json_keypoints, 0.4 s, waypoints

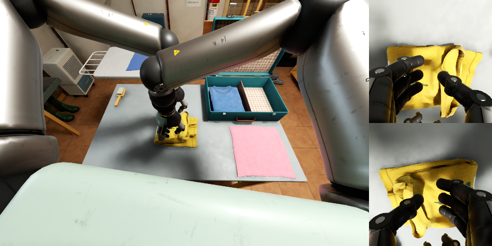R 369 100 94, 2 -3 -100, -2 100 -3, 20, tips 0 -19 145, 23 17 146, 0 19 146, -23 19 146. L 488 106 94, 0 -2 -100, 3 -100 2, 20, tips 0 19 145, 23 -18 147, 0 -18 147, -23 -18 147. Base. Head 8 58. Camera 123 11 577, 52 7 -85, 14 -99 0
{"right": {"points": [366.9, 103.7, 213.7, 369.8, 80.0, 94.4, 368.9, 120.3, 93.2], "thumb": [0.0, -19.1, 144.8], "index": [23.0, 17.3, 146.5], "middle": [0.0, 19.0, 146.2], "ring": [-23.0, 19.1, 146.3]}, "left": {"points": [488.1, 108.5, 213.6, 488.8, 86.2, 94.0, 487.7, 126.3, 93.2], "thumb": [0.0, 19.5, 144.8], "index": [23.0, -17.6, 146.7], "middle": [0.0, -18.3, 146.6], "ring": [-23.0, -18.0, 146.6]}, "base": [0.0, 0.0, 0.000], "head": [0.140, 1.013]}

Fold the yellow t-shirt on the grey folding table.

{"right": {"points": [368.8, 125.8, 199.9, 370.1, 104.6, 80.6, 369.3, 138.5, 79.4], "thumb": [0.0, -16.2, 144.7], "index": [23.0, 13.9, 146.5], "middle": [0.0, 17.9, 146.2], "ring": [-23.0, 17.9, 146.3]}, "left": {"points": [487.3, 131.1, 200.1, 487.6, 112.0, 80.6, 487.1, 142.5, 79.6], "thumb": [0.0, 14.4, 144.5], "index": [23.0, -12.5, 146.6], "middle": [0.0, -13.3, 146.4], "ring": [-23.0, -13.1, 146.4]}}
